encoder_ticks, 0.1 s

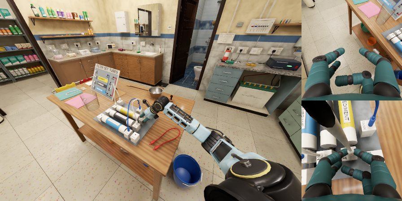R joints 31 40 -25 96 49 -73 93, 598 -253 68, 53 23 -82, 37 -93 -2, 8, tips 19 -14 131, 19 10 130, -19 -17 113, -19 -33 131. L joints 107 81 -84 111 -101 74 -59, 539 377 312, 67 1 -74, 0 -100 -1, 32, tips 19 24 131, 19 -24 131, -19 -37 131, -19 -22 84. Torso joints 654. Base. Head -29 35. Camera 126 -44 572, 72 -39 -57, -48 -88 0
2403,2508,1766,3145,2604,1221,3102,8,19,-14,131,19,10,130,-19,-17,113,-19,-33,131,3260,2970,1097,3309,900,2890,1376,32,19,24,131,19,-24,131,-19,-37,131,-19,-22,84,654,0,0,2048,1721,2446

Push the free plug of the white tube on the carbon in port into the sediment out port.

2395,2505,1763,3136,2599,1232,3098,0,19,11,119,19,-26,103,-19,-17,114,-19,-33,131,3260,2968,1097,3307,900,2891,1377,33,19,25,131,19,-24,131,-19,-37,131,-19,-22,84,653,0,0,2048,1723,2447
